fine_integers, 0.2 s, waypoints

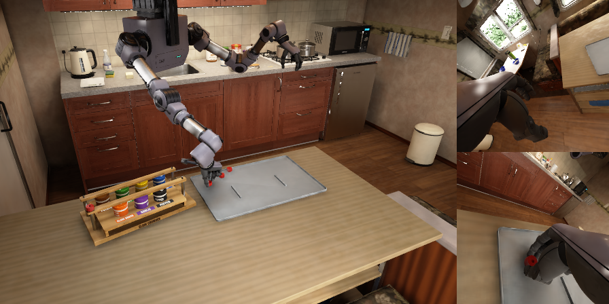R 552 -293 863, 0 1 -100, -34 94 0, 18, tips 15 31 124, 22 63 125, 5 64 125, -11 40 63, -27 38 57. L 539 459 1214, 0 0 -100, -100 -1 0, 66, tips 15 -6 125, 24 -88 125, 5 -87 126, -11 -40 66, -27 -38 59. Base. Camera 1322 -1231 1673, -51 72 -48, 81 58 1
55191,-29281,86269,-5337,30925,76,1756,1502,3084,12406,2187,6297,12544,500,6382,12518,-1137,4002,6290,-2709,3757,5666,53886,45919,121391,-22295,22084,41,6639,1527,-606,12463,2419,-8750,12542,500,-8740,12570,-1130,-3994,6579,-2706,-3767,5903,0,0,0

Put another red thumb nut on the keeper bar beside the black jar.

55279,-29331,86769,-5339,30921,73,266,1682,5168,11734,2086,5089,12166,500,5176,12119,-1135,4004,6052,-2709,3757,5466,53886,45922,121405,-22298,22085,51,6643,1532,-592,12445,2454,-8811,12538,500,-8752,12489,-1165,-3997,6501,-2715,-3780,5912,0,-1,-1
